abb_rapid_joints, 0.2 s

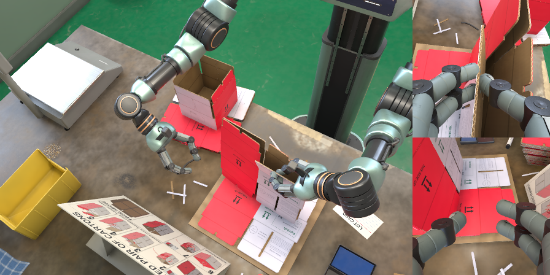R joints 43 15 43 64 -95 -9, 623 -194 206, 3 81 -59, 100 -3 2, 30, tips 0 -24 146, 12 23 147, -12 23 147. L joints 38 -2 74 50 -112 23, 566 53 291, -14 -72 -68, -99 3 17, 0, tips 0 4 144, 12 -9 146, -12 -8 146. Torso joints 893. Base. Camera 943 203 1151, -37 -36 -85, -55 83 -12
T_ROB_R: MoveAbsJ [43.5,14.8,43.0,64.2,-95.3,-8.5], vmax, fine, tool0;
T_ROB_R: g_MoveTo 29.7;
T_ROB_R: Set_thumb [0.0,-23.9,145.6];
T_ROB_R: Set_index [11.5,22.9,146.8];
T_ROB_R: Set_middle [-11.5,22.9,146.8];
T_ROB_L: MoveAbsJ [38.2,-2.0,74.1,49.8,-112.1,23.5], vmax, fine, tool0;
T_ROB_L: g_MoveTo 0.0;
T_ROB_L: Set_thumb [0.0,4.4,144.3];
T_ROB_L: Set_index [11.5,-9.2,146.1];
T_ROB_L: Set_middle [-11.5,-7.9,145.7];
Set_torso [893.5];
Set_base [0.0,0.0,0.0];

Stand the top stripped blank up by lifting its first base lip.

T_ROB_R: MoveAbsJ [43.0,13.7,42.9,63.5,-94.3,-8.7], vmax, fine, tool0;
T_ROB_R: g_MoveTo 30.3;
T_ROB_R: Set_thumb [0.0,-24.2,145.7];
T_ROB_R: Set_index [11.5,22.8,147.2];
T_ROB_R: Set_middle [-11.5,22.8,147.2];
T_ROB_L: MoveAbsJ [38.7,-2.3,71.9,49.6,-112.3,23.2], vmax, fine, tool0;
T_ROB_L: Set_thumb [0.0,-24.7,124.3];
T_ROB_L: Set_index [11.5,15.5,132.8];
T_ROB_L: Set_middle [-11.5,16.0,132.0];
